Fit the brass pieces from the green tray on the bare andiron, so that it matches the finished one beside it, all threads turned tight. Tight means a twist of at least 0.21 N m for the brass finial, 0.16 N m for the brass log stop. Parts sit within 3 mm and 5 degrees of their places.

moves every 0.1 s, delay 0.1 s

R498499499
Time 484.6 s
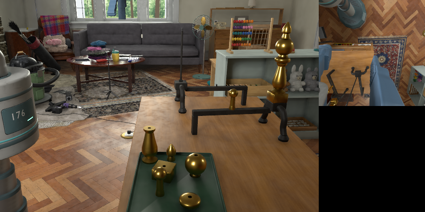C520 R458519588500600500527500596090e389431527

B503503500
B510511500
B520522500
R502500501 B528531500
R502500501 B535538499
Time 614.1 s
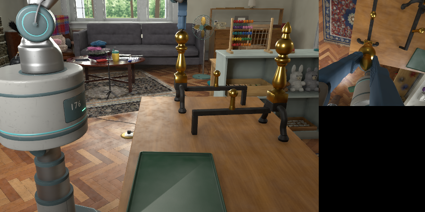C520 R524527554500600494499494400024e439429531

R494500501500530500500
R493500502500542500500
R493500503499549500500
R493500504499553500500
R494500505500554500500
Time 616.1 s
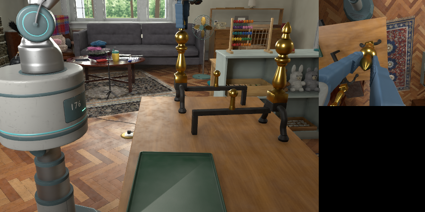C520 R526528560500600500549500587024e441431533

R501498494499553499500
R500498493500553499500
R499498493500553499500
R497498493500553499500
R496498493500553499500
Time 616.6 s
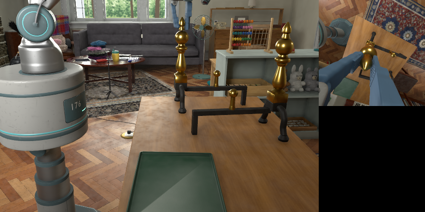C520 R528528557500600500600500506024e441431532

R495498494500553499500
R494498494500551499500
R494498496500545499500
R494497497499536500500
R495496498499521500500
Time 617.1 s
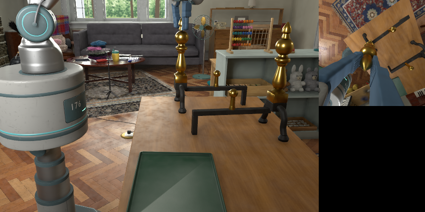C520 R526528555501600500562500421024e439429530

R497495499
hold
hold
R498495499500500500519
hold
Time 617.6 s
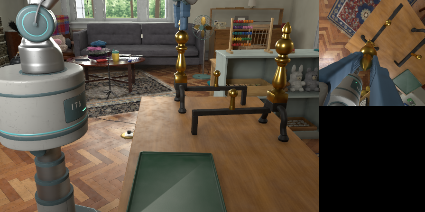C520 R526528554500600500545500411024e439429530

hold
hold
R501499500500492500500
R504499499500478500500
R505499500500465500500
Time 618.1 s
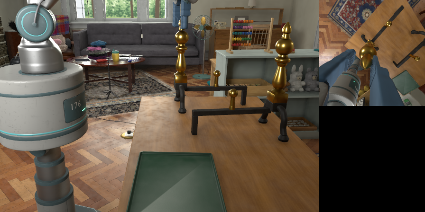C520 R526527554500600500553500415043e439429530

R505499503500455500500
R503499505500450500500
R502499507500448500500
R500498507500448500500
R498499507500449500500
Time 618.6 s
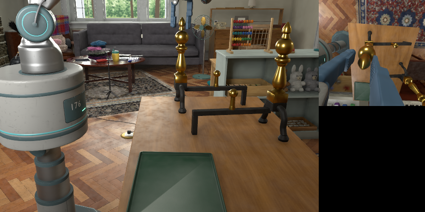C520 R529527557500600499600500498043e442431532

R497499507501449500500
R496499507501448500500
R494499506500448500500
R492498505500449500500
R492498504501449500500
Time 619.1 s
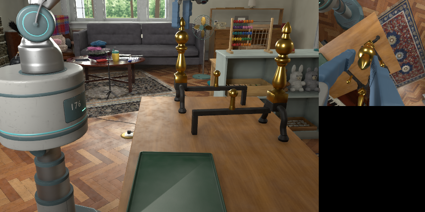C520 R527527561500600499564501577043e442431533

R492498502501449500500
R491499500500448500500
R490499499500448500500
R490499498500449500500
R491498496500449500500
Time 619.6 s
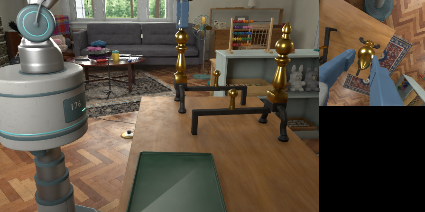C520 R523527562500600499472501596043e438429533

R492498495500448501500
R493499493500448501500
R494499492500449500500
R495498492500449500500
R497498492500449500500
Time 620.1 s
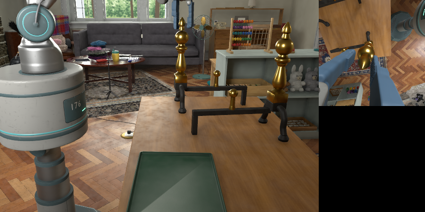C520 R520527558500600500402500520043e435427531

R499499491500448500500
R501499491499448500500
R502499492499449500500
R504499495500453500500
R504499497500459500500
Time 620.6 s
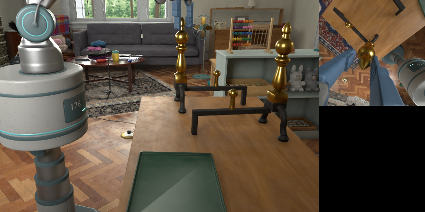C520 R521527555500600500422500437043e435427530

R502498498500472500500
R500498499500488500500
hold
hold
R499499499500500500460
R499499499500500500460
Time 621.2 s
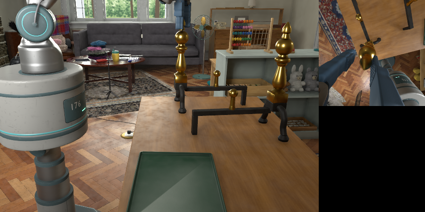C520 R522527554500600500447500415043e437428530

R499499499500500499460
R498498500500500499460
hold
hold
R497498499500503500500
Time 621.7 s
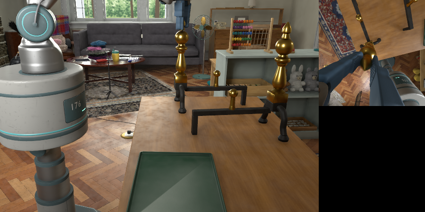C520 R522527554501600500447500415025e436428530

R496498500500515500500
R496498502500528500500
R495498504500540500500
R495498505501548500500
R496498506501551500500
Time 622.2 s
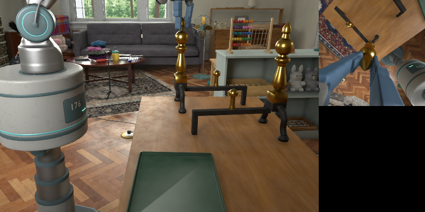C520 R521527556500600499414500450025e436428531

R497498506501552500500
R499498506500552499500
R500498506500552499500
R501498505501551499500
R502498505501551499500
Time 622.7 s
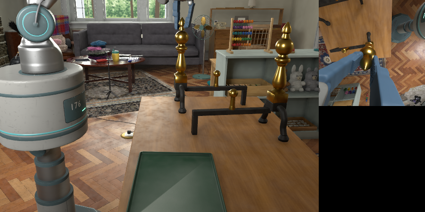C520 R521527559500600499410500545024e437428532

R503498504501552499500
R504498503500552499500
R504498502500551499500
R505498501500551499500
R505498499500552499500
